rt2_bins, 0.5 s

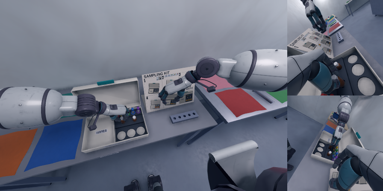R 425 -253 213, 0 0 -100, 25 97 0, 34, tips 21 31 153, 30 85 155, 5 85 155. L 443 51 97, 7 -3 -100, -18 98 -4, 11, tips 22 -41 153, 30 -71 154, 6 -73 154. Base. Head -14 50. Camera 130 -19 673, 62 -15 -77, -24 -97 0

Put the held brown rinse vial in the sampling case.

0 128 127 129 128 129 128 182 128 128 128 128 128 128 128 128 128 128 127 126 128 128 128 255 128 128 128 128 128 128 128 128 128 128 128 128 128 128
